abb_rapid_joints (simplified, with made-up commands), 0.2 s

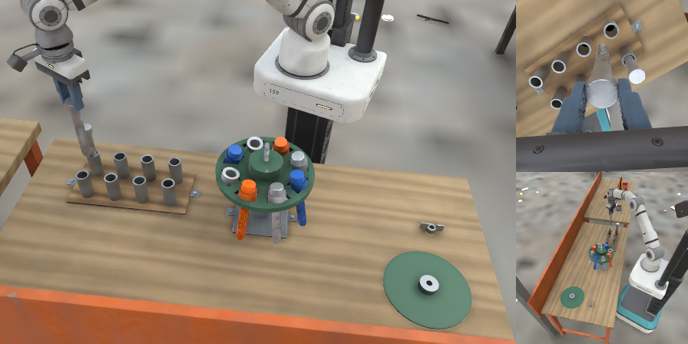R joints 31 45 61 -1 74 -21, 635 -351 321, -1 -1 -100, -16 -99 2, 31. Torso joints 523. Base. Camera 1255 348 992, -65 -25 -72, -41 91 4
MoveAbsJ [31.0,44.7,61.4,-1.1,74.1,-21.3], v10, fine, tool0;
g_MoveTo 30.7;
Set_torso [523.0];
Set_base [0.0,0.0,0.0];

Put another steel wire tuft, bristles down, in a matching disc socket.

MoveAbsJ [27.5,37.1,72.6,-2.4,71.4,-17.4], v300, fine, tool0;
g_MoveTo 20.1;
Set_base [-0.1,0.0,0.0];
